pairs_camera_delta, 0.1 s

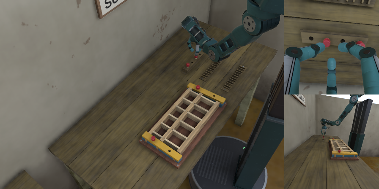R 335 -272 1705, 7 64 76, -90 38 -24, 32, tips 0 -25 153, 21 12 153, -21 12 153. Base. Camera 1260, -7 -64 -77

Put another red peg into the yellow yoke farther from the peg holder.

position x=+7 y=+0 z=+19 rotation rx=+0.4 ry=+0.0 rz=-0.2 grip=-1 thumb thumb_x=+0 thumb_y=+0 thumb_z=+0 index index_x=+0 index_y=+0 index_z=+0 middle middle_x=+0 middle_y=+0 middle_z=+0 | base forward=+0 left=+0 turn_left=+0.0
